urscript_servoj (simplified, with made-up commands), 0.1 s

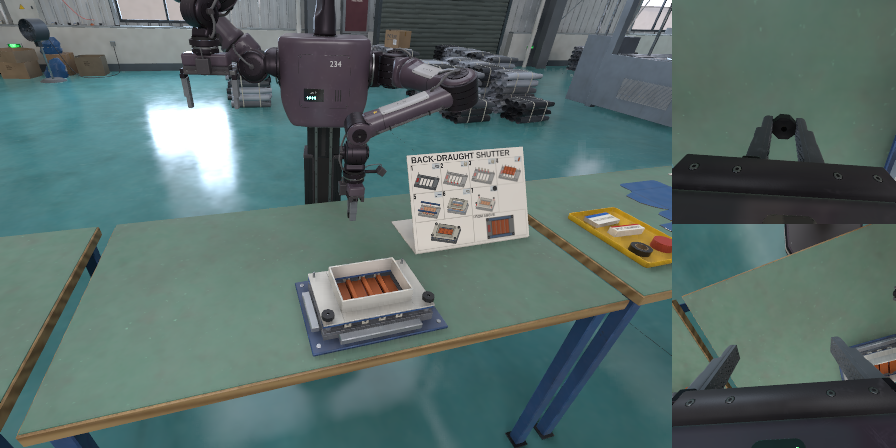R joints 5 136 23 126 -77 52 140, 338 -293 1215, 0 0 -100, 0 100 0, 110. L joints 90 30 -113 118 -69 -11 94, 340 92 877, 0 0 -100, 99 13 0, 26. Torso joints 769. Base. Camera 1292 -5 1449, -84 4 -54, 3 100 3
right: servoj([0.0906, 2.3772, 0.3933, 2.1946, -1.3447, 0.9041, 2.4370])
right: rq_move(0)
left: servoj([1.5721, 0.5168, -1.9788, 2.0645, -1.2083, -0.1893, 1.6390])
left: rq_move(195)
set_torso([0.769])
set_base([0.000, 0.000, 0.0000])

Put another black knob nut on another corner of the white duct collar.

right: servoj([0.0785, 2.3817, 0.3929, 2.1856, -1.3403, 0.9021, 2.4347])
left: servoj([1.5712, 0.5149, -1.9787, 2.0549, -1.2073, -0.1838, 1.6327])
left: rq_move(255)
set_base([0.030, -0.016, 0.0494])
